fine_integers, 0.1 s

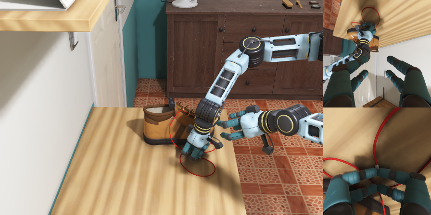R 572 -122 -4, 16 -14 -98, 67 74 0, 0, tips 19 -7 108, 19 8 108, -19 6 108, -19 -6 108. L 510 80 262, 50 -70 -50, 81 58 0, 41, tips 19 28 131, 19 -28 131, -19 -29 131, -19 28 131. Base. Camera 789 982 875, -8 -86 -51, -100 9 0
57208,-12155,-371,10500,27387,-1120,0,1860,-691,10769,1857,756,10770,-1857,637,10845,-1857,-639,10843,50986,7953,26153,9843,19114,-5666,4054,1856,2830,13086,1857,-2844,13128,-1857,-2854,13122,-1857,2832,13101,0,0,0

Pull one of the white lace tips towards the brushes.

57184,-12192,-410,10500,27370,-1128,0,1860,-424,10727,1857,422,10659,-1857,276,10614,-1857,-278,10612,50960,7944,26176,9844,19112,-5663,4045,1856,2833,13083,1857,-2847,13122,-1857,-2856,13116,-1857,2839,13096,-6,2,-3
